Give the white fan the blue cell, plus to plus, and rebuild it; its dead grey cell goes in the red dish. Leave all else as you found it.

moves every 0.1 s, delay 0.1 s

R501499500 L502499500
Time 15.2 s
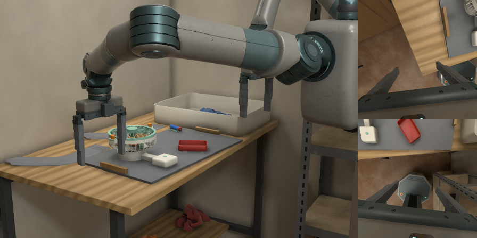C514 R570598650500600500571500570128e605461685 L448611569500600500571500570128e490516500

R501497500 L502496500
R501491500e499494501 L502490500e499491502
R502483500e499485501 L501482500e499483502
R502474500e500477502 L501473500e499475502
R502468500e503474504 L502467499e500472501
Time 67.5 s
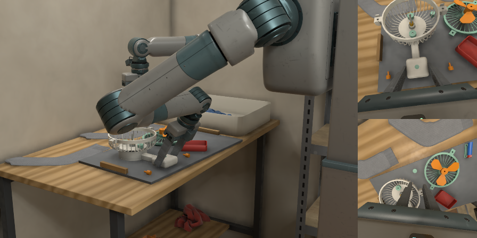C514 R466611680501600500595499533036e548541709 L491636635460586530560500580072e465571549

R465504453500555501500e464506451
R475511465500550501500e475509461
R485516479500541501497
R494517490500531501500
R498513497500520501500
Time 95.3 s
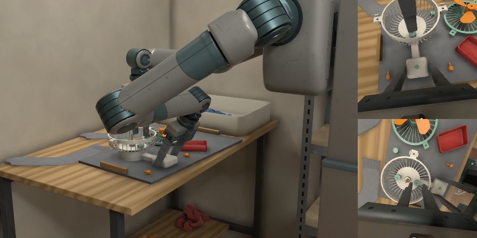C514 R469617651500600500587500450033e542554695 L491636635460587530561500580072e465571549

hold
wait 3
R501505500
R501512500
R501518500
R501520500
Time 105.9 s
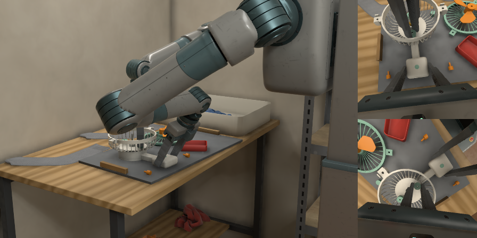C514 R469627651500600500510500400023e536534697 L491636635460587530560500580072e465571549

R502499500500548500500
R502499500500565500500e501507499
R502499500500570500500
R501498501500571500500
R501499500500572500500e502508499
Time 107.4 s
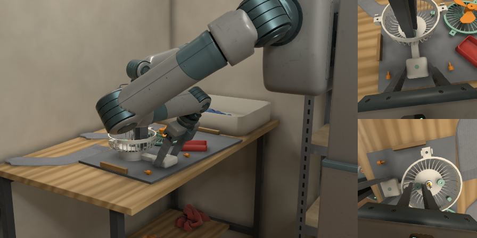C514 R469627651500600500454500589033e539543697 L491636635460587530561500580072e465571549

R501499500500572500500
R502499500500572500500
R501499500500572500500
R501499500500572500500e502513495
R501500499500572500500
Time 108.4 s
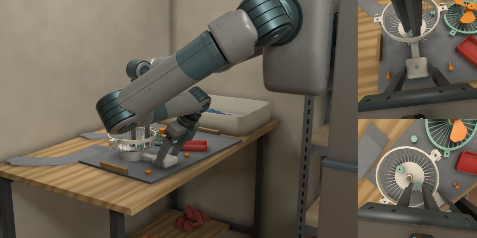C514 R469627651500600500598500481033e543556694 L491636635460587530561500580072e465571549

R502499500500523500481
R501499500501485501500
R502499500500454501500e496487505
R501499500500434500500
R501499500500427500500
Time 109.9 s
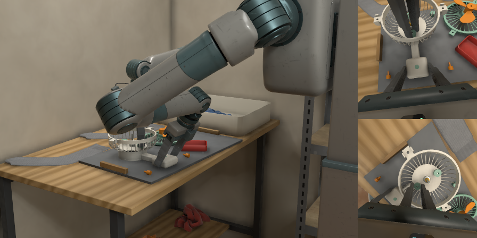C514 R469627651500600500464500593024e539543697 L491636635460587530561500580072e464571549

R501499499500428500500
R501499499500428500500
R501499499500428500500e497490500
R501499499499428500500
R501499499500428500500
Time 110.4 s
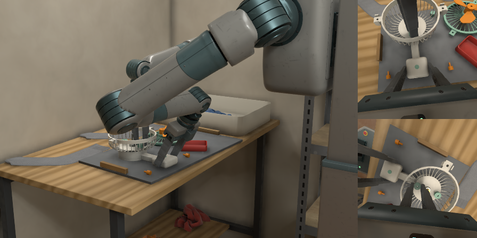C514 R469627651500600501403500525024e538540697 L491636635460587530560500580072e465571549

R502499499500428500500
R502498499500428500500e497492499
R502498499500428500500
R502498499500428500500
R502498499500428500500e496492498
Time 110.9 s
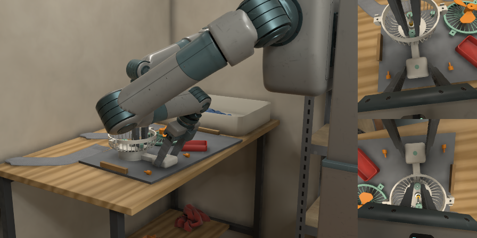C514 R469627651500600500439500421024e537535697 L491636635460587530560500580072e465571549

R502498499500432499500
R502498499500451499500
hold
R502499499500491500500
hold
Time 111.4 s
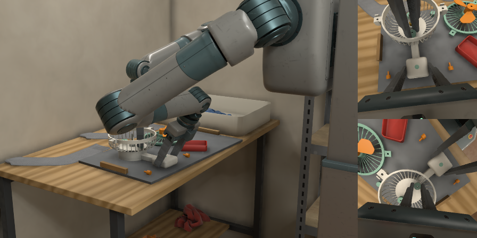C514 R469627651500600500508500400024e536533697 L491636635460587530560500580072e465571549

hold
R502498500500524500510
R502498500500547500500
R502499500500565500500e501507499
R501499500500570500500
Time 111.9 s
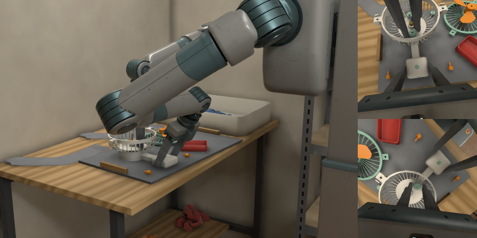C514 R469627651500600500478500403034e537535697 L491636635460587530561500580072e465571549

R501499501500572500500
R501499501500572500500
R501499501500572500500e502509499
R501500500500572500500
R501499500500572500500e501507498
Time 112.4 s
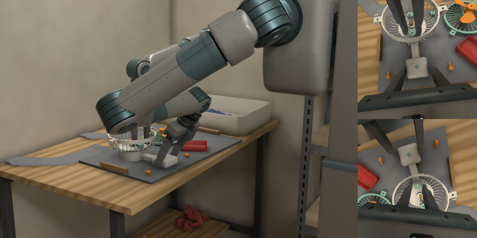C514 R469627651500600500404500471034e538538698 L491636635460587530561500580072e465571549

R501499500500572500500
R501499500500572500500
R502499499500572500500e502511498
R502499500500572500500
R501499500500572500500e502510498
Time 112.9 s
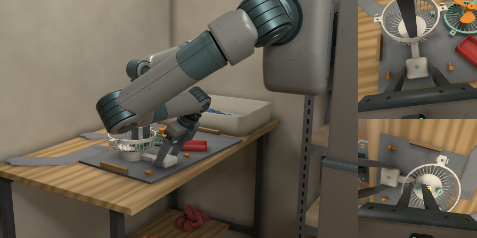C514 R469627651500600500421500562034e539541697 L491636635460587530561500580072e465571549

R501499500500572500500
R501499500500572500500
R501499499500572500500e502512496
R502499500500572500500
R501499500500572500500
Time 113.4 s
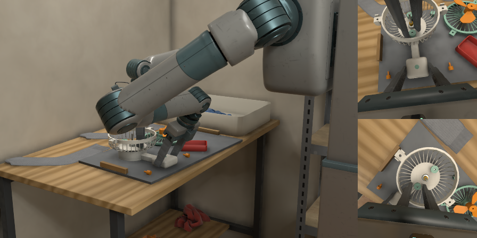C514 R469627651500600500515500599034e540546697 L491636635460587530561500580072e465571549

R501499500500572500500e502512496
R501500500500572500500
R501499500500573500500
R501499500500574500500e503515494
R502499499500575500500
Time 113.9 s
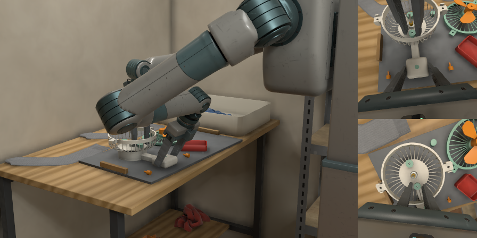C514 R469627651500600500594500535034e541552695 L491636635460587530561500580072e464571549

R501499500500571500500
R502500500500551500500
R501499500500523501480
R501499500501485501500e498494501
R501498499500454500500
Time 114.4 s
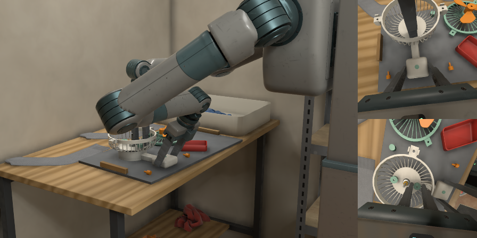C514 R469627651500600500587500451024e543558693 L491636635460587530561500579072e465571549

R501498500500434500500
R501498500500427500500e494482505
R501498500500426500500
R501498500500427500500
R501498500500427500500
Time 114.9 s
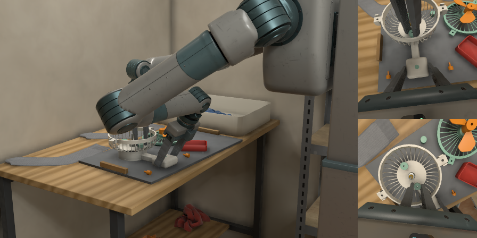C514 R469627651500600500590500544024e541550696 L491636635460587530561500580072e465571549

R501498499500428500500e495485502
R501498499500428500500
R501498499500428500500
R501498499500428500500e496487501
R502498500500428500500
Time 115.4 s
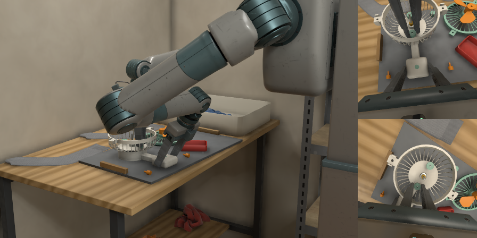C514 R469627651500600500516500599024e540546697 L491636635460587530560500580072e464571549

R502498500500428500500
R502498500500428500500e496489500
R502498499500428500500
R502498499500428500500
R501498499500428500500
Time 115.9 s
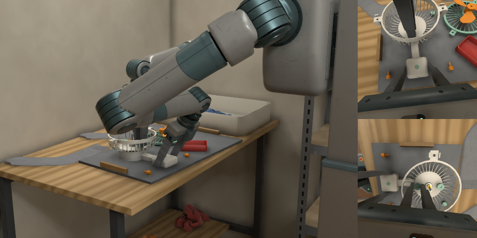C514 R469627651500600500416500554024e538540697 L491636635460587530561500580072e464571549

R502498499500428500500e497492499
R501499500500428500500
R501499500500428500500e497491499
R502499500500428500500
R502499500500428500500
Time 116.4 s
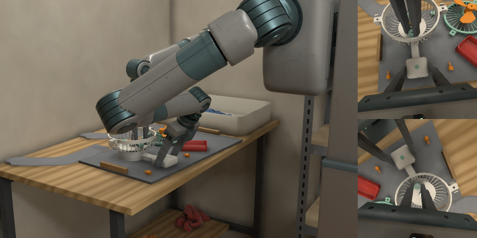C514 R469626651500600500407500462024e537537697 L491636635460587530561500580072e465571549

R502499500500428500500e497493499
R501499500500428500500
R501498500500432500500
R501499500500452500500
R502499500500474500500
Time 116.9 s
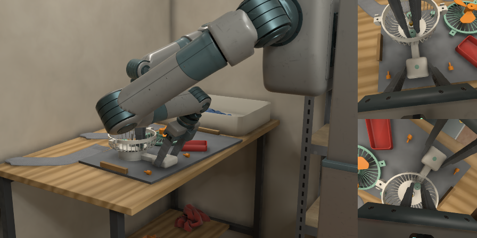C514 R469626651500600500487500401024e536534697 L491636635460587530561500580072e464571549

hold
hold
hold
hold
R501499500500500500510 L501499500500500501518
hold
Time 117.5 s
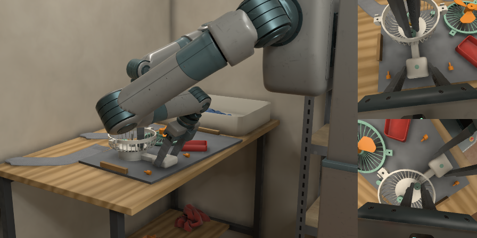C514 R469626651500600500509500400024e536534697 L491636635460587530561500580072e464571549

hold
hold
hold
hold
R502494500 L501494500
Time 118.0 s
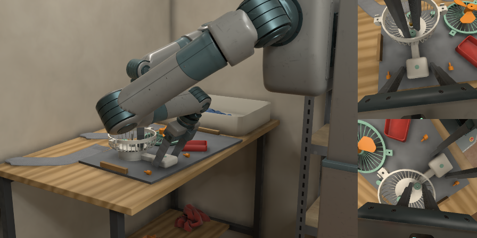C514 R469626651500600500510500400034e536534697 L490636635460587530561500580090e465571549

R502485500 L501483499
R502472501500503500500e500482505 L500468499500502499500
R503458504500508500500e502474509 L498452498499504498500
R506455512500520500500e507473515 L493446496496513496485
R512464523500536500500e515480522 L487451492491526492500
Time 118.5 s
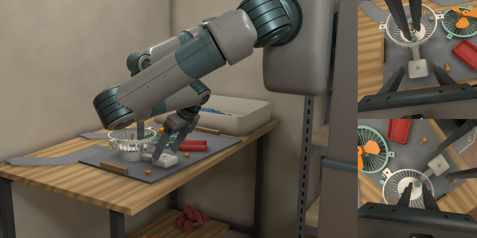C514 R469619652499600500506500400034e537528699 L490628635461587531562500578090e462567549

R517478533499551499500e520489526 L481460490487537490486
R519487538499560499500 L476466489484543489500
R520492540500563500503 L474471493483545490488
R520494540500564500500 L473475501483545493500
R520494540500564500500e527500525 L472481514484546495489
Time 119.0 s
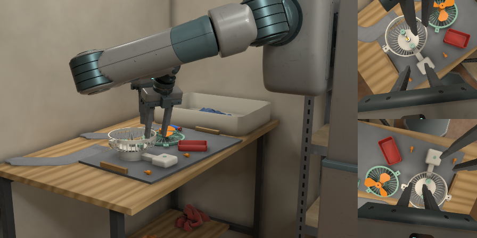C514 R475609664500600500440500420037e545523710 L482611631487596526592502539049e450541539

R521495540500564500500e526498523 L471488529485546498500
R521495540500564499500e525497521 L470493542487546500491
R520495540500564499500e527497521 L470498551489545502500
R519495538500560500500 L472503551491542503494
R517494533500554500500 L474508547493537504500
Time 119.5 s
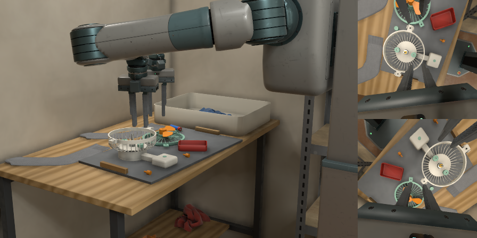C514 R484607681500600500400500502037e557522721 L469606644502600508596500473029e449528556

R514495526500543500500 L480513536495528504500
R510496518500532500500 L488517521497517503500
R506497511500520500500 L495517508
R503498505
R502499501500504499500 L500505499501501501500
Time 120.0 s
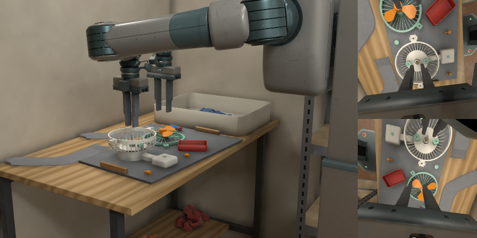C514 R489605693499600500420500560037e566522727 L461612658500600499579499439023e454529574

hold
hold
hold
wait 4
R500499498 L501498498
hold
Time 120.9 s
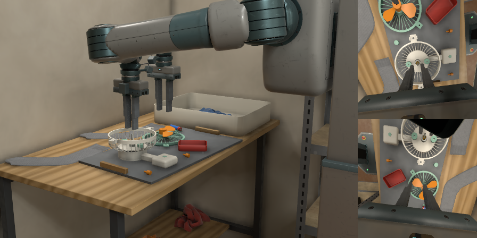C514 R489605693500600500421501561037e566522727 L461613658500600500579500439023e454530574

R500499498
hold
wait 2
L501507499
L501515499
L501522499
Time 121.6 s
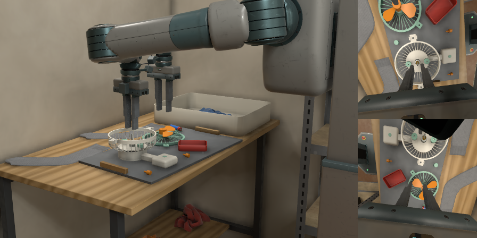C514 R489605693500600500421501561037e566522726 L461613658500600500579500439023e454530574

L501523499
L501522499500499500500
L501519499
L501512499
hold
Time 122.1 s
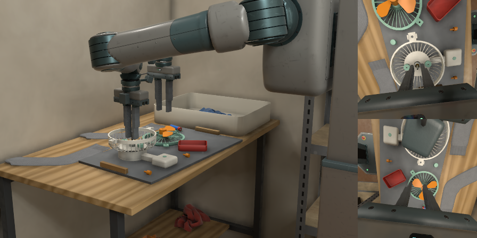C514 R489605693500600500421501561037e566522726 L461623658500600500579500439023e456535575

hold
hold
L501499499500500500477
hold
hold
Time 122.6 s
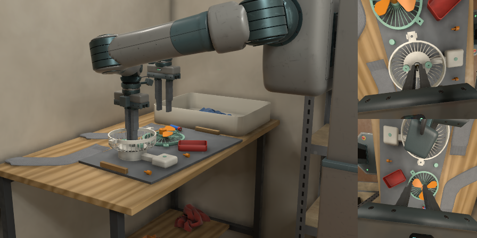C514 R489605693500600500421501561037e566522726 L461624658500600500579500439005e456537575

hold
L501497499
L501494499
L501490499
L500488499
L500487499
L501487499
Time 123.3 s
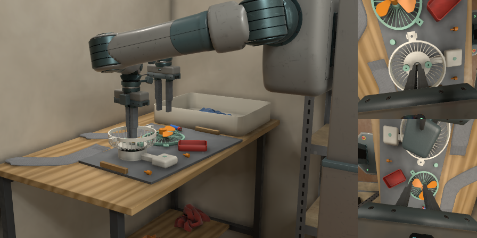C514 R489605693500600500421501561037e566522726 L461622658500600500579500439005e455535575

L501487499e499491502
L501487500
L500489500
hold
hold
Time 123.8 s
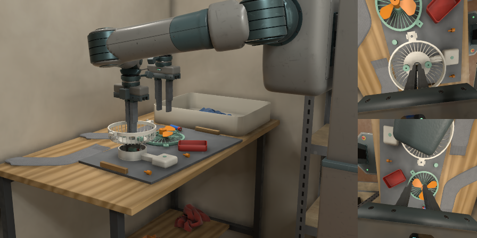C514 R489605693500600500421501561037e566522726 L461617658500600500579500439005e455532575

hold
L501489499
L500480498
L497473493
L491474486
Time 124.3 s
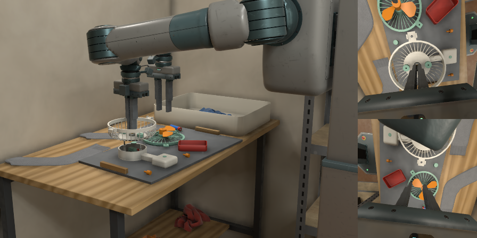C514 R489605693500600500421501561037e566522726 L461613658500600500579500439005e454530574

L482481474
R499499497 L474490463
R495500491 L468496456e488494458
R489501483 L466498453
R483503475 L466498453
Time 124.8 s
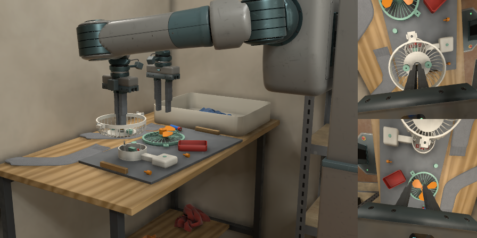C514 R488606692500600499421501561037e565522726 L451608645500600500579500439005e450526563

R478504470 L466499453
R476505466e469505476 L467499454
R475505465e467505473 L469499457
R475505465e468505472 L475498465
R475506465e469506471 L482498474
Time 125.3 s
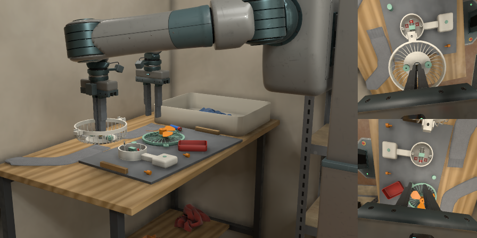C514 R477608677501600500421501561037e551524716 L436608625500600500579500439005e447524541

R475506466 L490498485
R475507466500499501500
R476509467 L500498498
R478514469
R481520473
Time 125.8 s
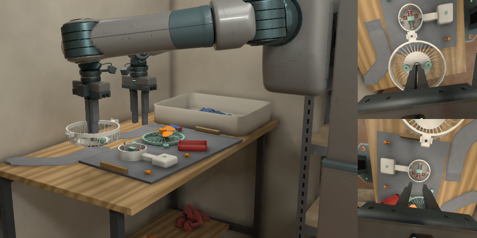C514 R467611664501600500421501561037e541526706 L433608621500600500579500439005e446524538

R485524478
R491524486
R497520494
R500512499
hold
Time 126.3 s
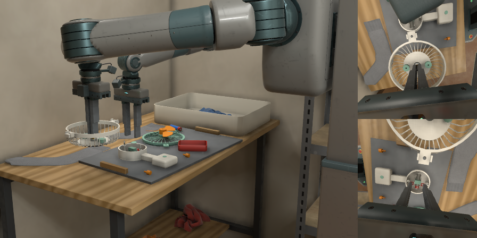C514 R461622657501600500421501561037e535534696 L433608621500600500579500439005e446524538

hold
hold
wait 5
R502499502 L502498501
hold
hold
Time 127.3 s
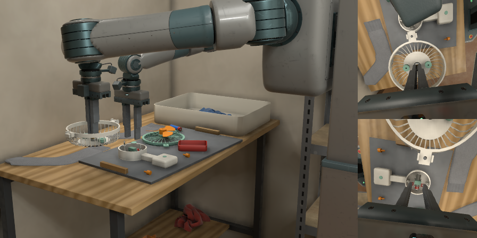C514 R461622657500600500421500561037e535534696 L433608621500600500579500439005e446524538

L502498501
hold
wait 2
R501508500
R501517500
R500525500e496514489
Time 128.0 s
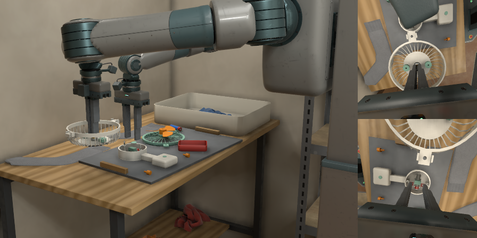C514 R461623658500600500421500561037e535535696 L433608621500600500579500439005e446524538

R500526501
R501523500
R502518501
R501511500
hold
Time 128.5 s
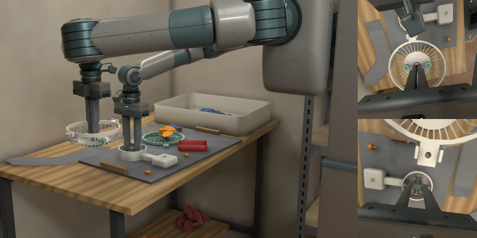C514 R461633658500600500421500561037e535540693 L433608621500600500579500439005e446524538

hold
R502499500
R502499500500500500464
hold
hold
hold
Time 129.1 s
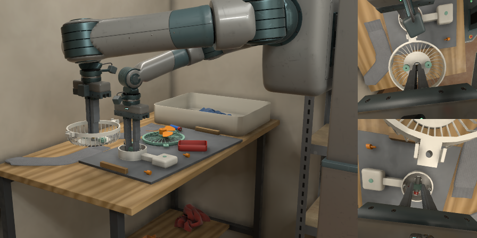C514 R461635658500600500421500561025e535541692 L433608621500600500579500439005e446524538

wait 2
R501492500
R501485500
R501478501
R503475501
R507474507
